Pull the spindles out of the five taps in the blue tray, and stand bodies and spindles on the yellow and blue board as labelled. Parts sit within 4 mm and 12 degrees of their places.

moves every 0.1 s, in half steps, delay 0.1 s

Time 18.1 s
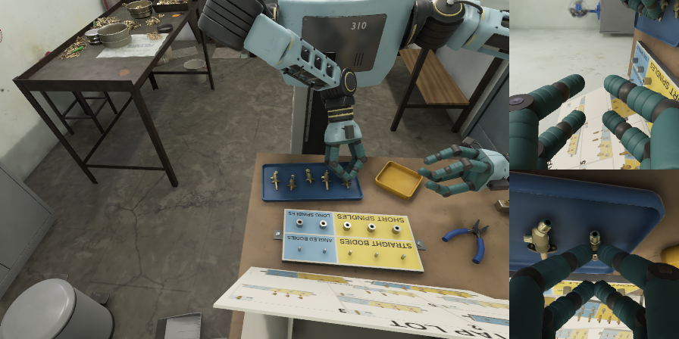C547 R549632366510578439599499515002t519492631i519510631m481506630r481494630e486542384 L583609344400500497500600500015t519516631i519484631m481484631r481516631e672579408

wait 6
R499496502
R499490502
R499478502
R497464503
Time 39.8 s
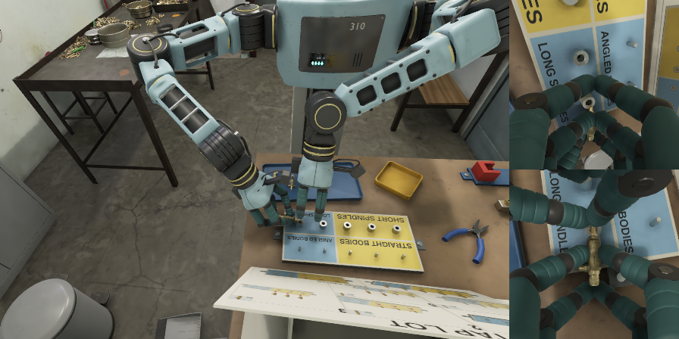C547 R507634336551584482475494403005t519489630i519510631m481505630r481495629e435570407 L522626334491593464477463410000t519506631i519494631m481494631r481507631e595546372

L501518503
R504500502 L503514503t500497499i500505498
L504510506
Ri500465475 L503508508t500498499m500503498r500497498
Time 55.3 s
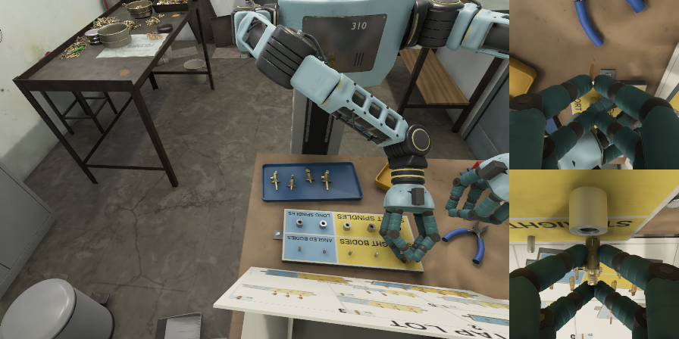C547 R567629311490554416599500488005t519489630i519509630m481505630r481495629e510561381 L592614325475597505489502401000t518507632i519491631m481495631r481507631e653567382

hold
hold
hold
Rt500512495i500482491m500483491r500517491
Rt500499500i500499500m500501500r500500501
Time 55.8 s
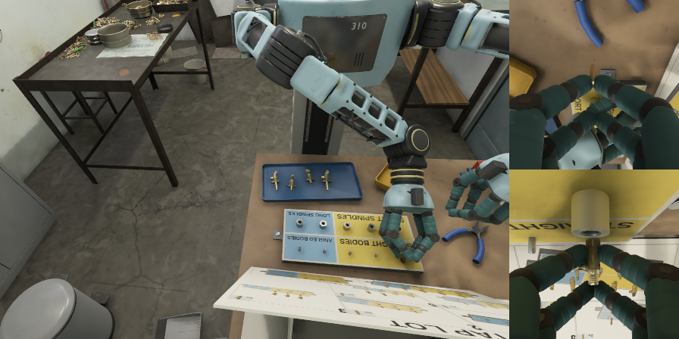C547 R567629311490554416599500488005t519489630i519510630m481505630r481495629e510561381 L592614325475597505489502401000t518507632i519491631m481495631r481507631e653567382

Rt500498500i500502500m500502500r500498500
Rt500496500i500504500m500504500r500496500
Rt500490500i500510500m500513500r500487500
Rt500485500i500514499m500516500r500485500
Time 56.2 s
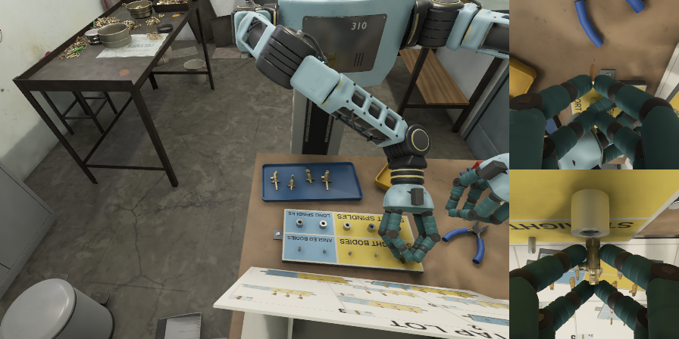C547 R567629311490554416599500488010t519486630i519513631m481508630r481492630e510561381 L592614325475597505489502401000t518507632i519491631m481495631r481507631e653567382

Rt500490501i500510500m500514501r500486501
Rt500497500
hold
Rm500502500
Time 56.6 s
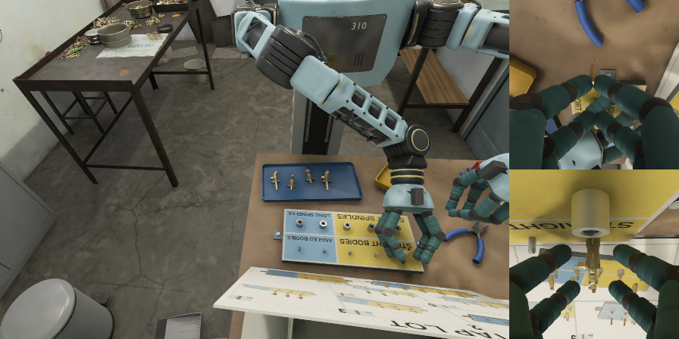C547 R567629311490554416599500488034t519474631i519524631m481522631r481478631e510561381 L592614325475597505489502401000t518507632i519491631m481495631r481507631e653567382

hold
Rr500499500
Rm500501500 Lt500494497i499507497
hold
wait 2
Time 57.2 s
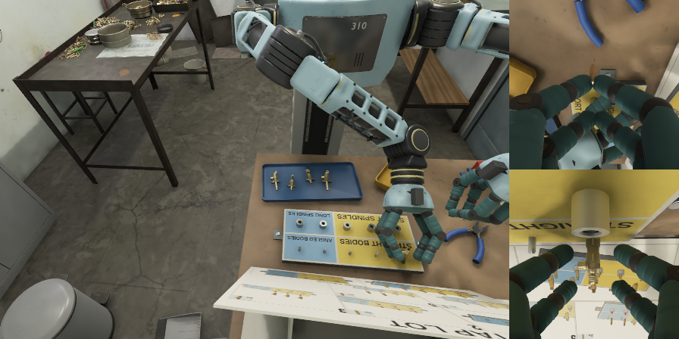C547 R567629311490554416599500488033t519475631i519524631m481524631r481476631e510561381 L592614325475597505489502401000t518506631i519491631m481495631r481507631e653567382

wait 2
R498496504
R499494506
R499482511
R500468520
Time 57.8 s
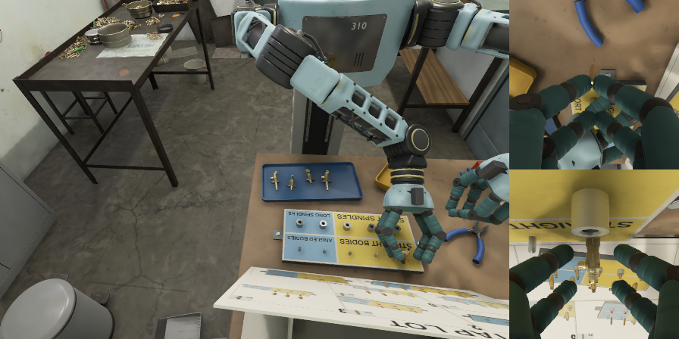C547 R567629311490554416599500488033t519475631i519524631m481524631r481476631e510561381 L592614325475597505489502401000t518506631i519491631m481495631r481507631e653567382

R499442530t500504500i500496500m500495500r500505500
R498416543 Lt500496498i499508497
R488406565503498499500t500504500i500496500r500505500
R470416592508496502500t500504500i500496500m500495500r500504500
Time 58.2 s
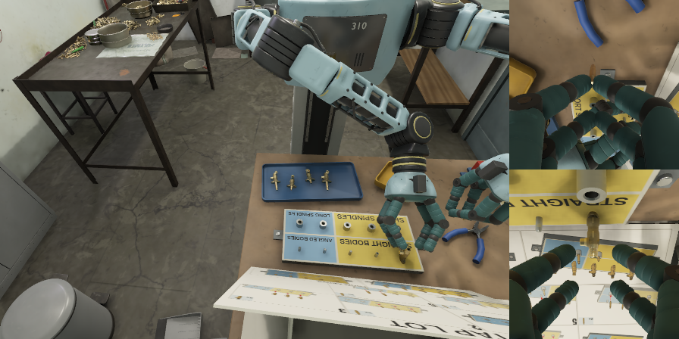C547 R567622315490554416599500488028t519478631i519522631m481522631r481479631e508556382 L592614325475597505489502401000t518506631i519491631m481495631r481507631e653567382

R451442620515492500500t500500501i500499500m500499500r500501500 L494498504i499508497
R434468642522488501500t500505498i500491497m500490497r500510497e406440513 L489498504i499508497
R423488656529484500500t500502500i500498500m500499500r500501500 L473502505i499507497
R418500663530484501500t500506498i500492497m500492497r500509497 L450504508i499507497
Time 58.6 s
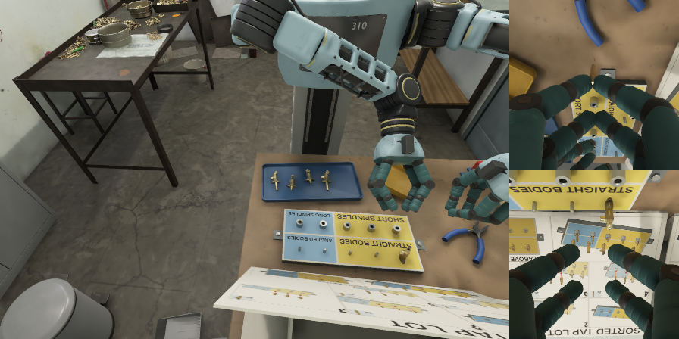C547 R562612331494559419600500493022t519481631i519518630m481518631r481483631e498543384 L591614325475597505489502401000t518506631i519491631m481495631r481507631e653567382

R417504664532482502500t500500501i500502501m500503501r500497501 L422508512i499507497
R417506664530482501500t500503500i500495499m500495499r500505499 L398512515i499507497e450494466
R425506648529484500500t500498501i500503502m500504502r500496502 L387518516i499507497e441500461
R437506621524488500500 L389528515t500494498i499508497m500506497r500494497e436502462
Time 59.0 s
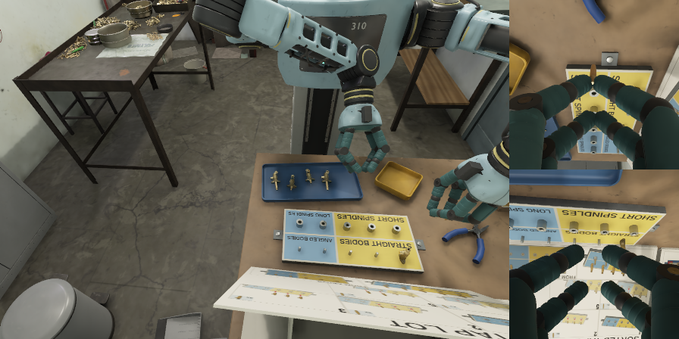C547 R549612356502571429600501503014t519484630i519515629m481514630r481486630e481537387 L582615326475597505489502401000t518506631i519491631m481495631r481507631e648567378

R457506584517492501500 L408536513i499510496m500508496r500492496
R475504548 L436542510t501493497i499511495m500509495r500491496
L464540507t501492496i499513494m500511494r500490495
Rr500499500 L482532505t500491496i499514494m500512494r500488495
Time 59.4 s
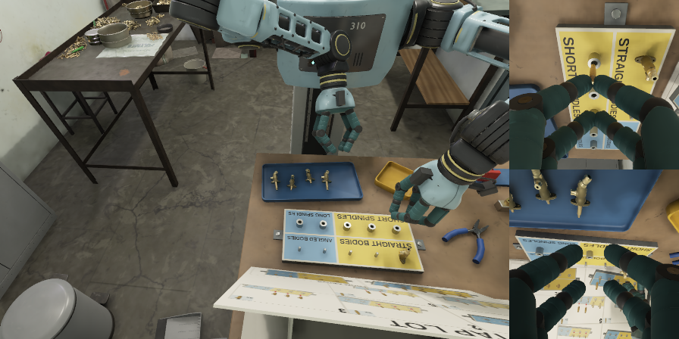C547 R541613372506577437600500509017t519483631i519516631m481517631r481484631e472536390 L566620327475597505489502401000t518506631i519491631m481495630r481507630e639568373

L494520504t500494498i499509497m500507497r500493497
Lt500496498i499507497m500505498r500495498
L499502502i499507497
Li499508497
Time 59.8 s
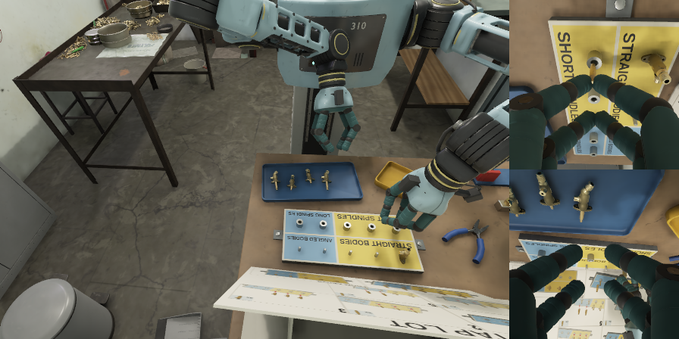C547 R541613373505578438600500509017t519483631i519516631m481517631r481483631e472536390 L564624328475597505489502401000t519506631i519491631m481495631r481507630e638570373

Li499508497
Li499507497
Li499507497
Li499507497
Li499508497
R501500503
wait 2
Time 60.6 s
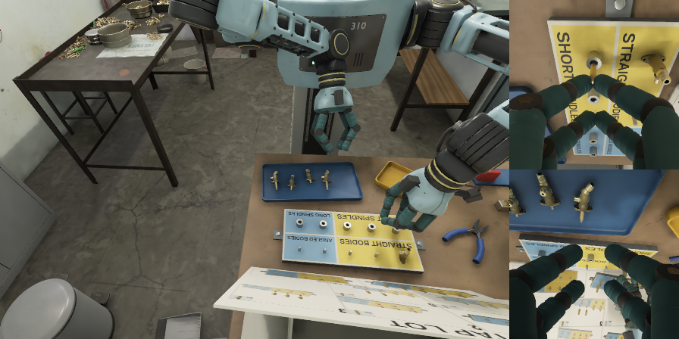C547 R541613373505578438600500509017t519483631i519516631m481517631r481483631e472536390 L564624328475597505489502401000t519506631i519491631m481495631r481507631e638570373

hold
L498502504499500502500
L498506504
L498508504
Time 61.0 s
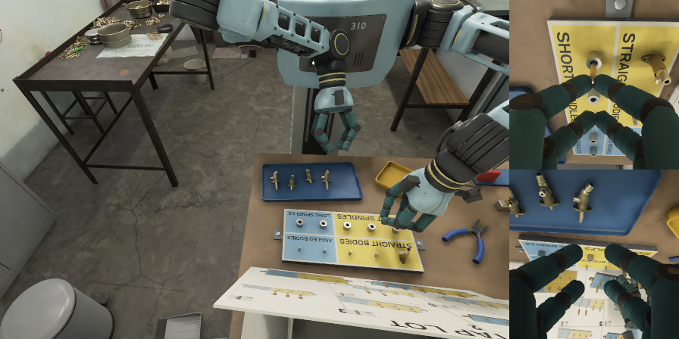C547 R541613373505578438600500509017t519483631i519516631m481517631r481483631e472536390 L564625328474597505489502401000t519506631i519491631m481495631r481507631e638570373

L499508502497500501500
hold
hold
hold
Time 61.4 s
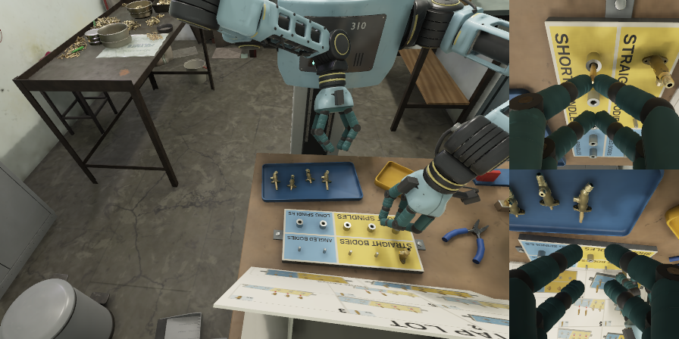C547 R541613373505578438600500509017t519483631i519516631m481517631r481483631e472536390 L564626328474596504489501401000t519506631i519491631m481495631r481507631e639571373

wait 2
L499504502
L499510502
L501514503
L501514503
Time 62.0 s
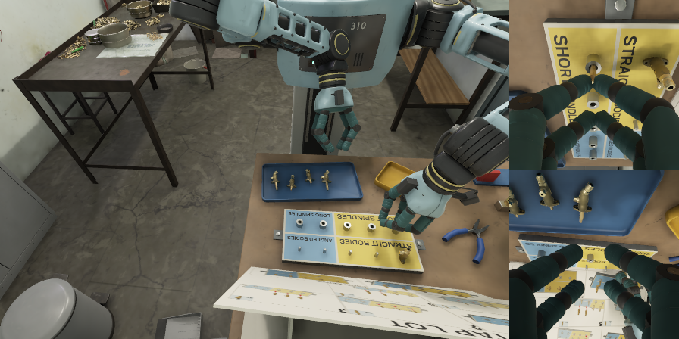C547 R541613373505578438600500509017t519483631i519516631m481517631r481483631e472536390 L564627328474596504489501401000t519506631i519491631m481495631r481507631e639571373

L499510502
L499506502t500497499i500506497m500504498r500496498
Lt500499499i500502499m500501499r500499499
Lt500501500i500499500m500499500r500501500
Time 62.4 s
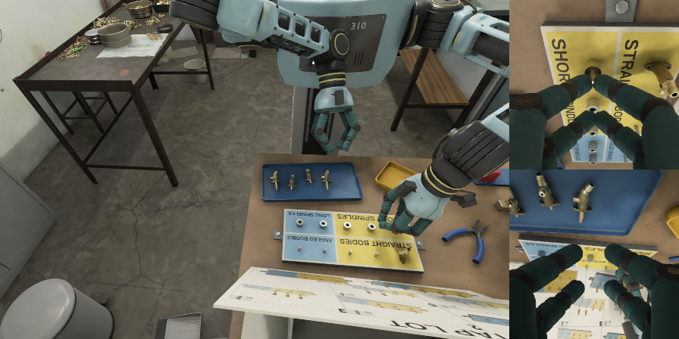C547 R541613373505578438600500509017t519483631i519516631m481517631r481483631e472536390 L564629328474596503489501401000t519507631i519491631m481495631r481508631e639572373

Lt500503500i500497500m500497500r500503500
Lt500505500i500495500m500495500r500505500
Lt500508500i500492500m500492500r500506500
Lt500506500i500496500m500492500
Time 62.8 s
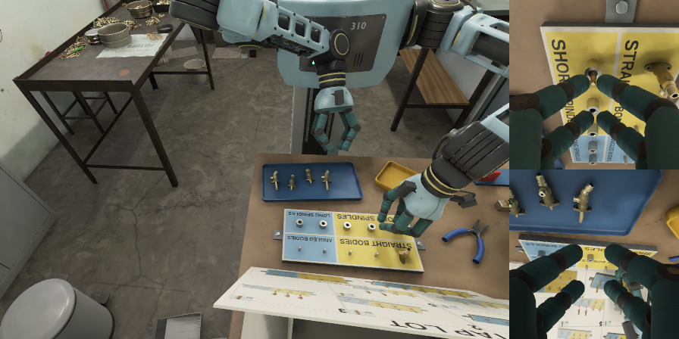C547 R541613373505578438600500509017t519483631i519516631m481517631r481483631e472536390 L564629328474596503489501401007t519511631i519488631m481491631r481511631e639572373

hold
Lr500502500
hold
hold
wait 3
